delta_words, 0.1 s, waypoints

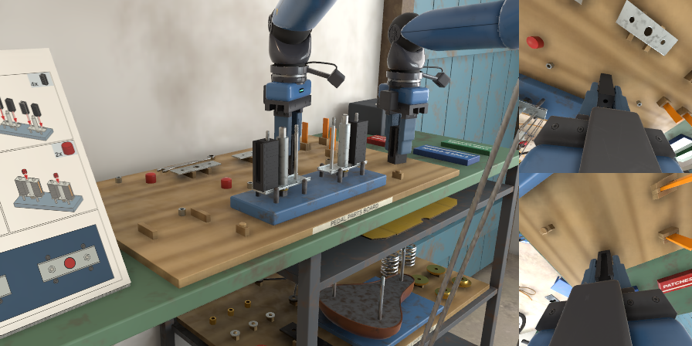R 285 264 1036, 0 100 0, -47 0 89, 27. L 55 246 960, 0 100 0, 50 0 87, 27. Base. Camera 311, 0 30 95, 100 -1 0

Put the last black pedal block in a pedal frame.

R right 0 tipaway 0 close 9 L left 3 up 34 near 19 close 9 B501501500
